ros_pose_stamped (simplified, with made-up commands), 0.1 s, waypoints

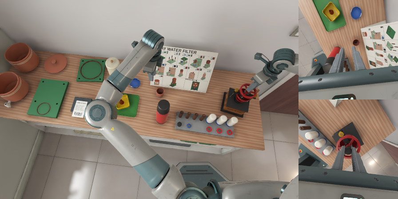R 589 -176 937, 0 0 -100, 51 -86 0, 22. L 632 356 1000, 0 0 -100, 94 -33 0, 25. Base. Camera 140 375 1827, 40 0 -92, -1 -100 0
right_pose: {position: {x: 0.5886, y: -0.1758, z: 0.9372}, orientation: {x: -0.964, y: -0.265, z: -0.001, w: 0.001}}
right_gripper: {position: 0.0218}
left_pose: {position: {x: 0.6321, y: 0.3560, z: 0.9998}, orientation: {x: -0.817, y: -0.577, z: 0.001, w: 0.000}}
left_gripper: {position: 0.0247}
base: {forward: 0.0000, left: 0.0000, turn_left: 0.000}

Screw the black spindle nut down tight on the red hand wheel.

right_pose: {position: {x: 0.5886, y: -0.1759, z: 0.9375}, orientation: {x: -0.992, y: 0.129, z: -0.001, w: 0.001}}
right_gripper: {position: 0.0000}
left_pose: {position: {x: 0.6323, y: 0.3560, z: 0.9994}, orientation: {x: -0.817, y: -0.577, z: 0.002, w: 0.002}}
base: {forward: 0.0002, left: 0.0003, turn_left: 0.000}
